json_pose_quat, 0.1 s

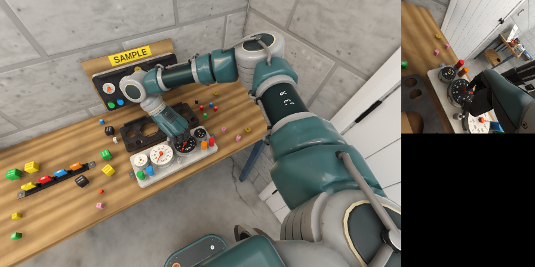R 465 -115 73, -1 0 -100, -83 -56 0, 12, tips 15 28 124, 15 67 125, 7 43 74, -10 40 66, -21 39 59. Base. Camera 119 -34 597, 51 -24 -82, -43 -90 0
{"arm": {"position": [0.465, -0.115, 0.073], "rotation": [0.001, 0.884, -0.468, -0.004], "gripper": 0.012, "thumb": [0.015, 0.028, 0.124], "index": [0.015, 0.067, 0.125], "middle": [0.007, 0.043, 0.074], "ring": [-0.010, 0.040, 0.066], "little": [-0.021, 0.039, 0.059]}, "base": [0.000, 0.000, 0.000]}

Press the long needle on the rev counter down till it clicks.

{"arm": {"position": [0.466, -0.111, 0.063], "rotation": [0.000, 0.884, -0.468, -0.003], "index": [0.015, 0.066, 0.126], "middle": [0.007, 0.043, 0.073]}}
